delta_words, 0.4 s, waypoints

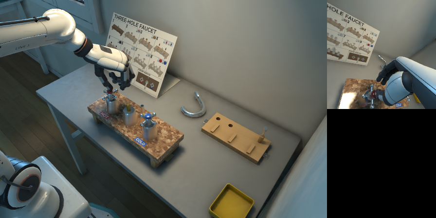R -185 569 713, -1 100 0, 94 1 34, 23, tips 20 44 176, 34 88 178, 9 89 178, -14 57 94, -31 55 84. Base. Camera 777, 0 70 71, 100 1 0

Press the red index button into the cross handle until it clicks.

R away 1 tipaway 0t501500500i500500500m500500500r500500500l500500500 B500500500
